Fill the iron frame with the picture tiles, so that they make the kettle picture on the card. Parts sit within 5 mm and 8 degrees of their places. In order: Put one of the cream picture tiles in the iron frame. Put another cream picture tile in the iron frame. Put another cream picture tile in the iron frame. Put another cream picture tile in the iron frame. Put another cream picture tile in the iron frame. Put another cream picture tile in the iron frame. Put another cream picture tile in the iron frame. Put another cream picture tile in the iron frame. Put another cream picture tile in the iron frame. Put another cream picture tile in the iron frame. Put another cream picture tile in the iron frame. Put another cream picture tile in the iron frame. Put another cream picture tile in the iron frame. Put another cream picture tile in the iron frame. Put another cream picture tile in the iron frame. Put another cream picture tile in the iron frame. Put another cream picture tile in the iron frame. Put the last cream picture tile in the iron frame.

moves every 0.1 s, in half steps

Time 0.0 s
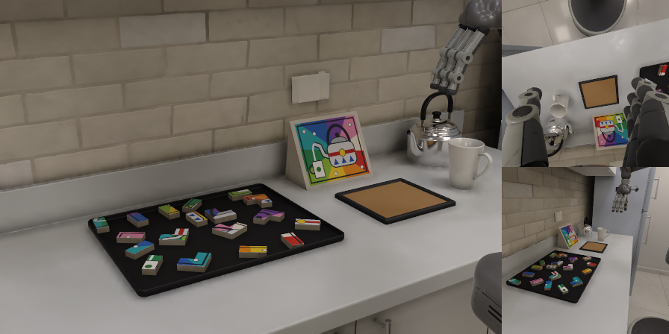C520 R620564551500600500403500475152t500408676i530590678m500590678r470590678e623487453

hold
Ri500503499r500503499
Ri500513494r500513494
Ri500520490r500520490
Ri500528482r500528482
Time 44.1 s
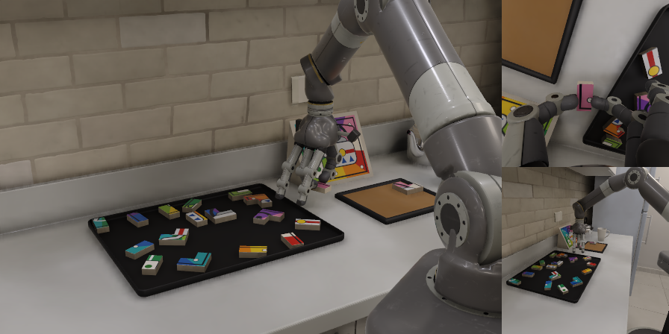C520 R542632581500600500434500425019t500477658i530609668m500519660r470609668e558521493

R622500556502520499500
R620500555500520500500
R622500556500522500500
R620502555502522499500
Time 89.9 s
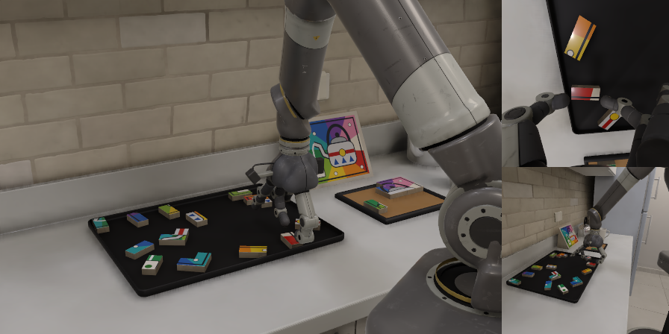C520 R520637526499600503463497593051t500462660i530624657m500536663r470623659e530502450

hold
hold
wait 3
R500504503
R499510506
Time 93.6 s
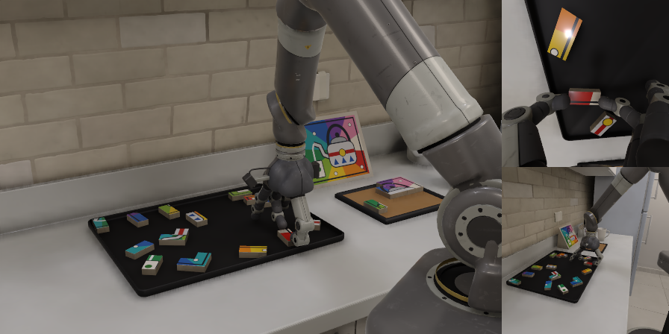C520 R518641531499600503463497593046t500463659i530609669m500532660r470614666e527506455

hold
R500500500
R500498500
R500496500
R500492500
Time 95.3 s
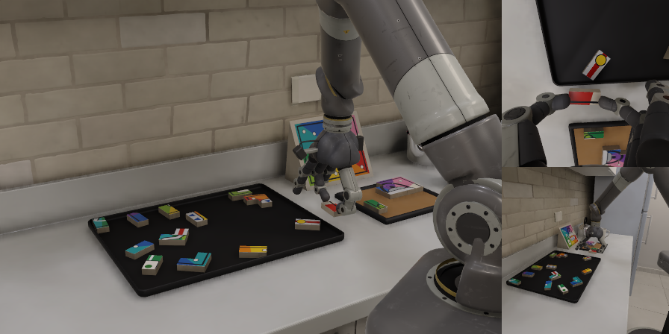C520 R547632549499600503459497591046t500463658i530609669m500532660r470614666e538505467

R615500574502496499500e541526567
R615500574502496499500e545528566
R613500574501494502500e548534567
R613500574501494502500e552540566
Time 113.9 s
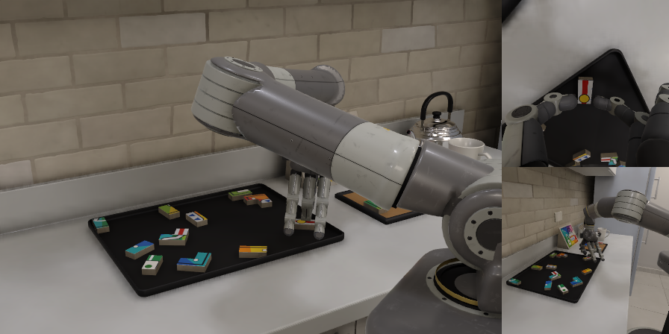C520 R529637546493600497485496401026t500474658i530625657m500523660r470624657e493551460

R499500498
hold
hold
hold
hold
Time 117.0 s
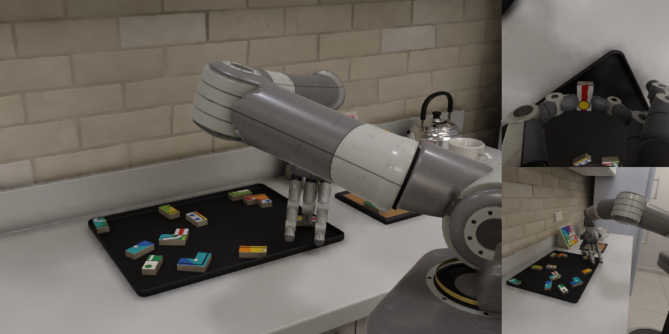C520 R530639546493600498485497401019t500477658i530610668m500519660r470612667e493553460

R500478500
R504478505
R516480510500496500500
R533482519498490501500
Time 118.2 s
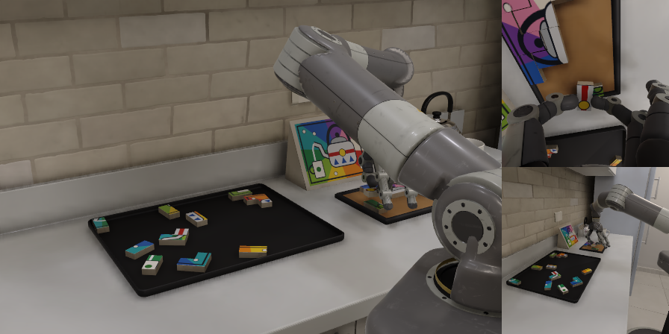C520 R576632573494600494530496405019t500477658i530610668m500519660r470613667e525545494

R605506562503472500500
R585508552503476500500
R565510540503480500500
R545510528502486499500
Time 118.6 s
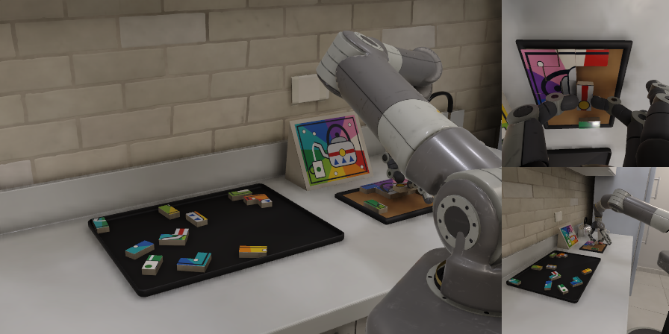C520 R594634584495600493546496411019t500477658i530610668m500519660r470613667e544549505

R529506518502492499500
R517504512
R509502505502498499500
hold
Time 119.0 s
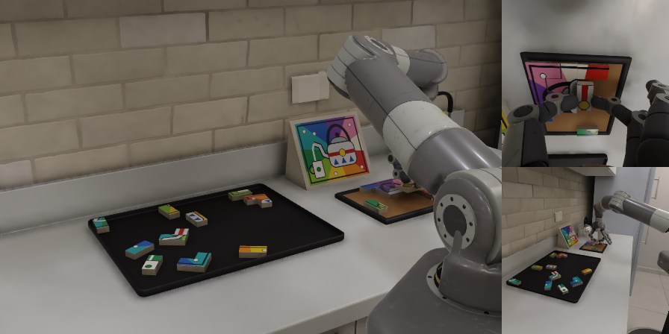C520 R597635586496600493549496413019t500477658i530610668m500519660r470613667e549551508

R500500500
R500500500
hold
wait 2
R499504496504500502500
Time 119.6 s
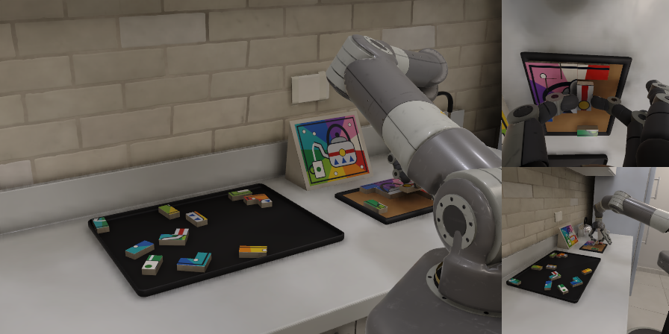C520 R597635586496600494549496413019t500477658i530610668m500519660r470613667e549551508

R499508493507500502500
R499510496
R500510500
R502510503m500497499
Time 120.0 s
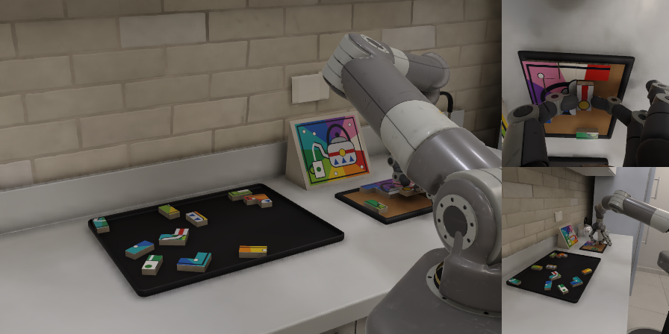C520 R597637586495600497549499413019t500477658i530610668m500519660r470613667e547550507

R502508506
R501508504
R500506500
hold
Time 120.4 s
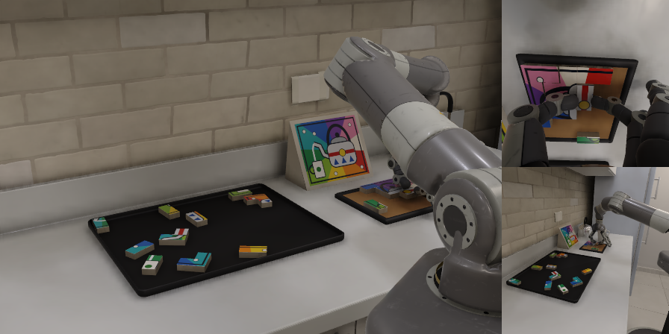C520 R598639586495600496549499413019t500477658i530610668m500519661r470613667e548551508

R499500498
hold
hold
Rt500502499m500498499r500503498
Rt500501500m500499500r500501499
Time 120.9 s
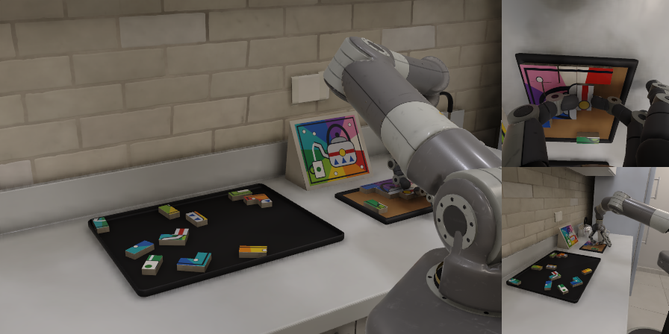C520 R597639586495600497549499413019t500477658i530610668m500519661r470613667e547551508

Rt500499500m500501500r500501500
Rt500497500m500502500r500499501
Rt500496500m500504500
Rt500497500i500507496m500504500r500504497
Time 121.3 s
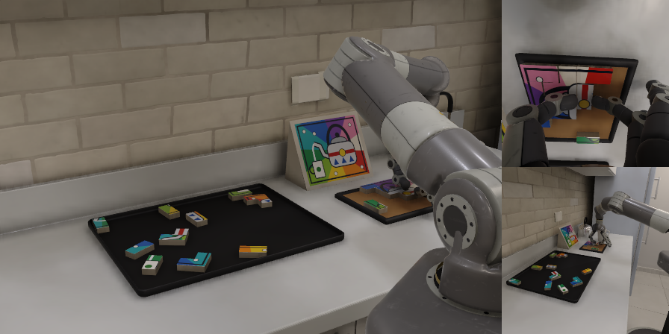C520 R597639586495600496549499413023t500475658i530610668m500521661r470613667e547551508

Rt500499500i500510493r500508493
Ri500511492m500501499
Ri500506495
Rr500504497
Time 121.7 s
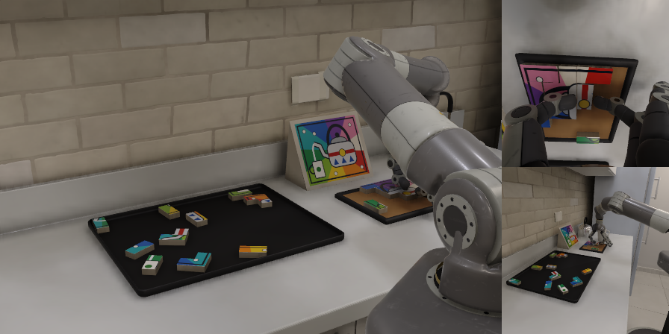C520 R597639586495600496549499413026t500474658i530620661m500523660r470616664e547551508

R500498500i500504496
R500490500i500503497r500505496
R498482501r500505496
R489478499500494500500i500505496r500505495
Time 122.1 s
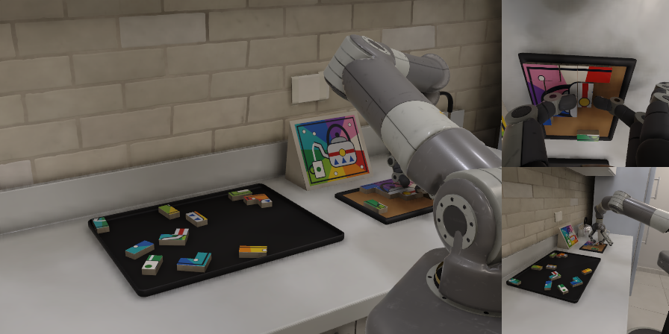C520 R597637586495600497549499413026t500474658i530621660m500523660r470621661e548550507

R475476497500488500500
R453478496502480499500i500503497r500504496
R431482494500470497500
R404488492500460497500
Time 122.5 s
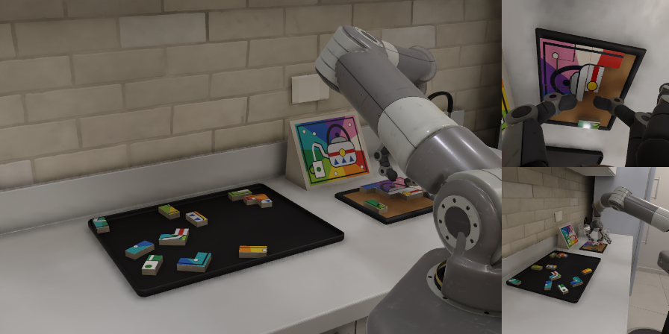C520 R588633585496600496562499422026t500474658i530625657m500523660r470621661e542546503

R384492493500452497500e439486465
R373496489500446497500
R368498488500442497500r500505496
R366500489500442497500
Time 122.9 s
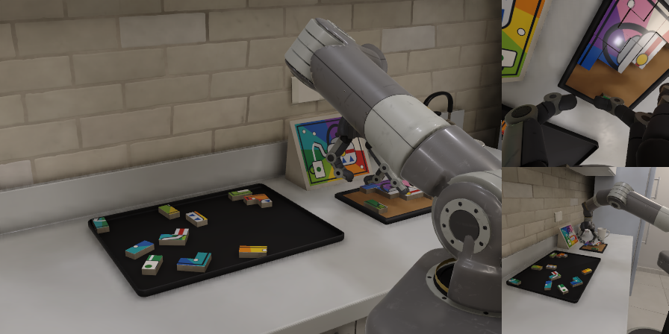C520 R560632583500600497588498453026t500474658i530625657m500523660r470622660e528542494

R366502489502442499500
R365502488502442499500r500501499
R368504488502442499500
R376508489502446499500
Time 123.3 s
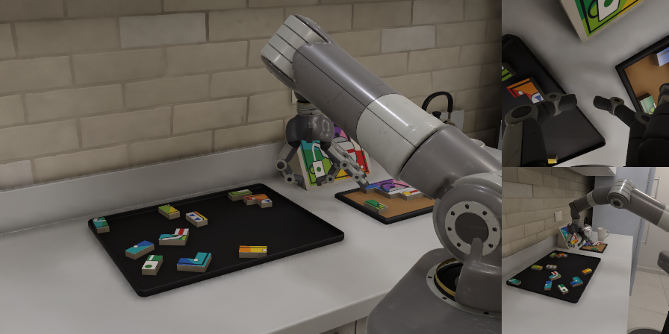C520 R531632581503600498600497496026t500474658i530625657m500523660r470625657e519540486

R392512489503454500500
R414514492501464502500e475514484
R437514494501472502500
R456514497501480502500
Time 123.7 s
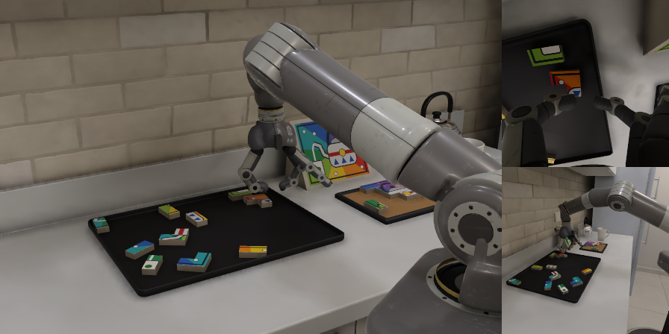C520 R511635579504600500597496526026t500474658i530625657m500523660r470625657e513543483

R472510497501488502500
R486504498500494500500
R493502501
hold
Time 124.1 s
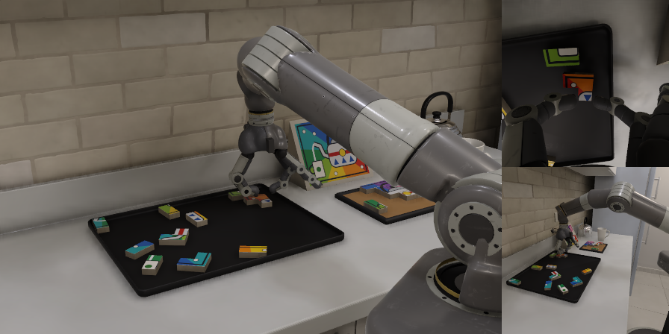C520 R506637579504600501595496532026t500474658i530625657m500523660r470625657e512544482

hold
hold
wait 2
R503504500
R506510501
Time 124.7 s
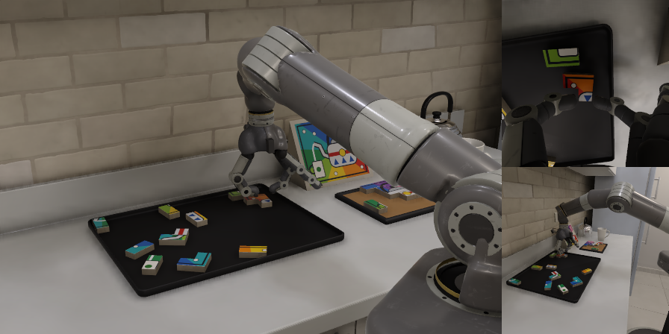C520 R507637579504600501595496532026t500474658i530625657m500523660r470625657e512544483

R503514500
R500514500
R500512500
R500510500
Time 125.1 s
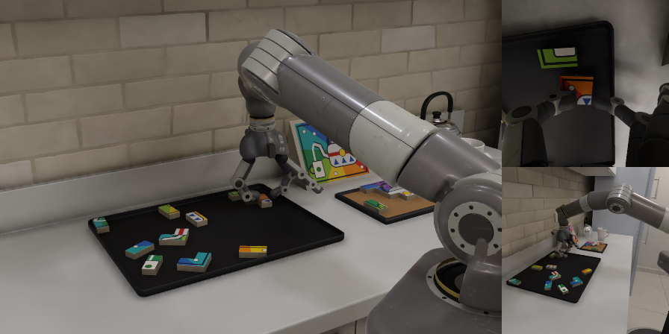C520 R507640579504600501595496532026t500474658i530625657m500523660r470625657e512546483

R500508500
hold
hold
hold
Rt500505500m500495500
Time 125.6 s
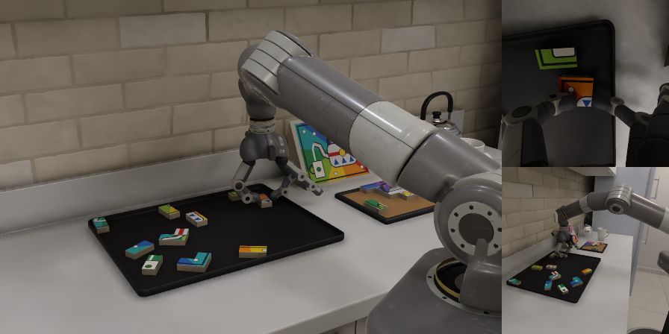C520 R507641579504600501595496531026t500474658i530625657m500523660r470625657e512546483

hold
Rt500505500m500495500
Rt500499500m500495500
Rt500500499i500499501m500497499r500499501
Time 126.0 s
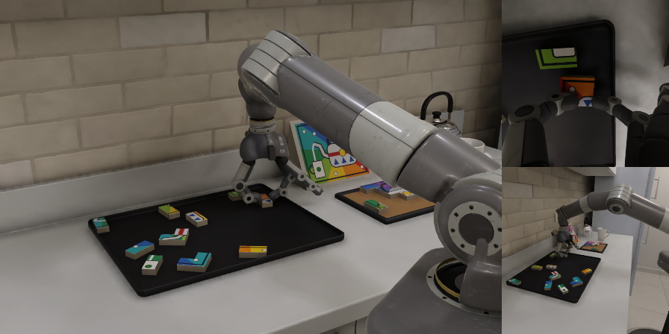C520 R507641579504600501595496532019t500477659i530625657m500519661r470625657e512546483

Rt500502498i500494505m500494497r500496504
Rt500506497i500493506m500492495r500493506
Rt500506497i500492506r500492507
Rt500507497i500492506m500490495r500490508
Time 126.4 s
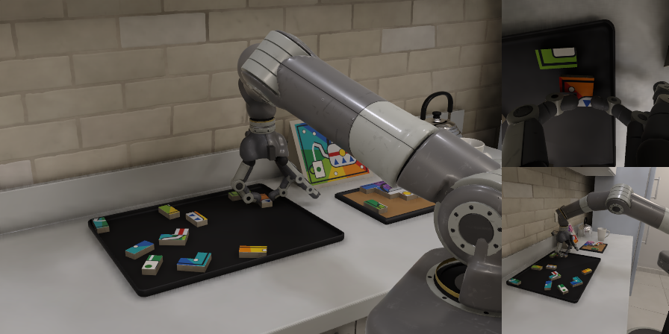C520 R507641579503600501595496531019t500477658i530617663m500519660r470617664e512546483

Ri500492506r500492506
R500498500i500492505r500493505
R500496500i500492505
Ri500492505r500497502
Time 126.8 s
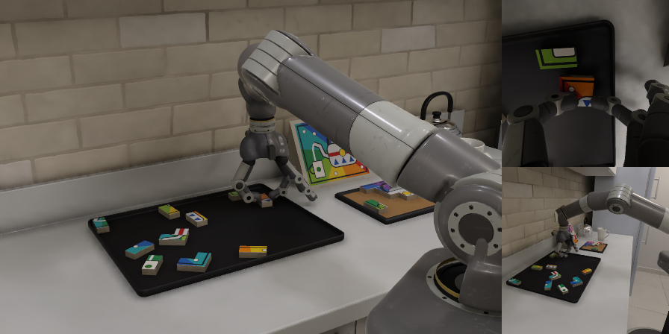C520 R507641579504600501595496531019t500477658i530608669m500519660r470609669e512546483

R500496500i500492505r500498501
R499492498i500492505r500498501
R499486498i500492504r500498501
R504478499500496500500r500496502
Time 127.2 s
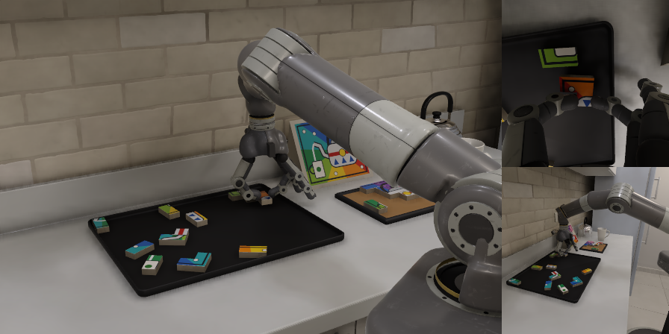C520 R507639579504600501595496532019t500477658i530598675m500519660r470607671e512545483

R513472497500488500500
R528472493500478500500i500497501r500495502
R544476491500464500500r500495502
R561482487500448500500r500495502
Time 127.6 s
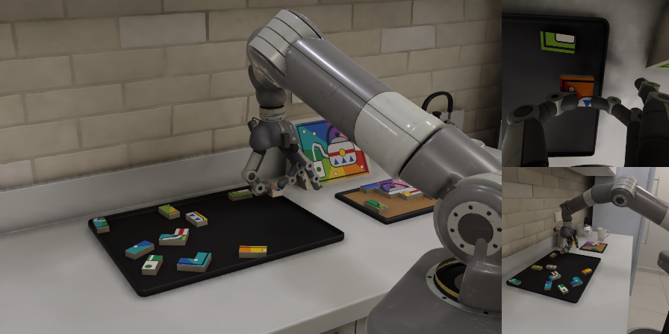C520 R514633577503600502585496552019t500477658i530595676m500519660r470600674e515538481

R579488483500434500500r500494503
R590494482500424500500
R596496482500418500500
R597498484500416500500
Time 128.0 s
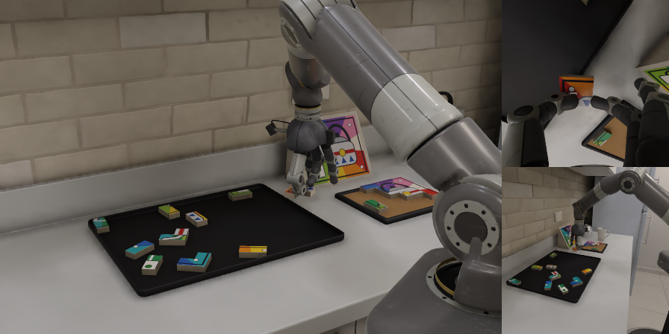C520 R534632573501600504541496591019t500477658i530594676m500519660r470595676e526524481

R597498487499416498500e566458509
R594498489499416498500e567466510
R592500493499414498500e572470514
R590498497500414500500e574476515
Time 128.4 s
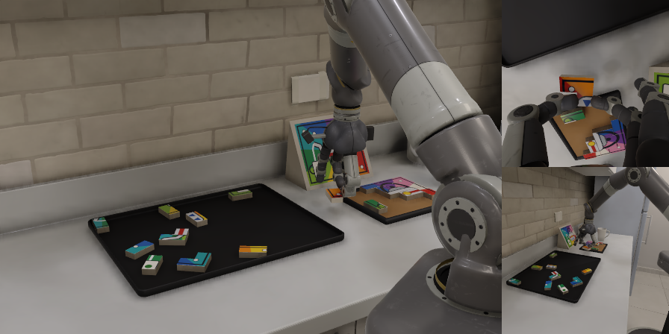C520 R555632571499600504477496597019t500477658i530594676m500519660r470595676e542516483

R588498501500416500500
R585500504500416500500
R583500508500416500500
R583500511499416498500
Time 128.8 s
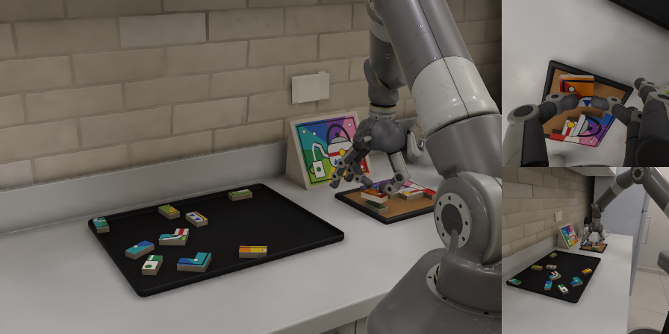C520 R574632573497600502423496563019t500477658i530594676m500519660r470595676e558513487

R581498515499416498500
R576500519500414500500
R576502521500414500500
R573504521500420500500
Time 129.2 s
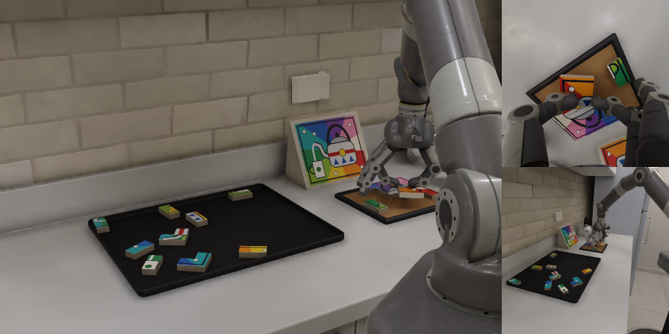C520 R591632577497600500400497503019t500477658i530594676m500519660r470595676e573515491

R565506520500426500500
R552508517500438500500
R541508516500452500500
R529508510500466500500
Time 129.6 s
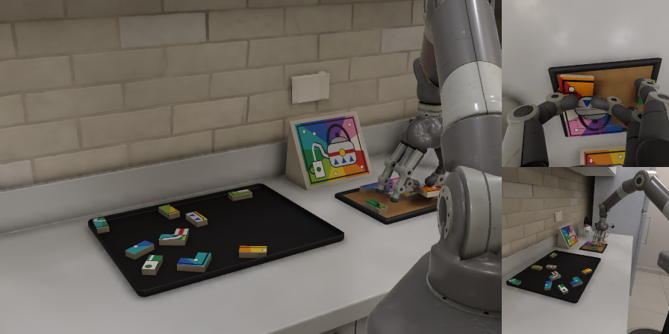C520 R602634581497600498408496460019t500477658i530594676m500519660r470595676e584520495

R518506506503478500500
R510504503502486499500
R506502501500492500500
hold
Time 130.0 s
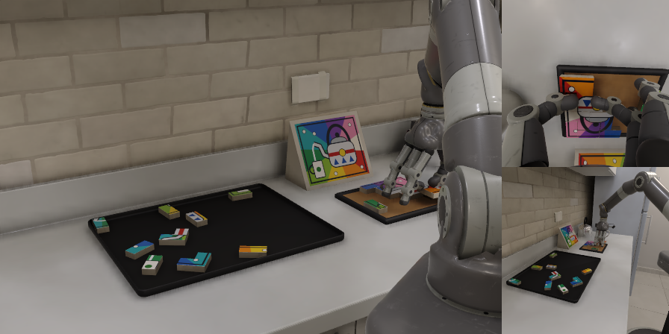C520 R604635581497600498413496451019t500477658i530594676m500519660r470595676e586522496

hold
hold
hold
hold
hold
